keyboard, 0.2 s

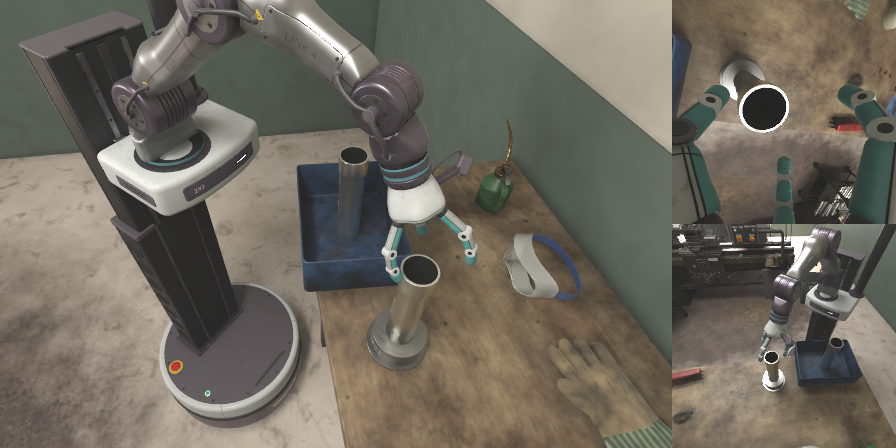R 144 432 334, 36 91 -22, -1 -24 -97, 99, tips 0 -56 123, 49 28 124, -49 28 123. Camera 724, 2 75 67, 100 -3 0

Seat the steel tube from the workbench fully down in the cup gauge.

> a15 r17 w10 k4 l6
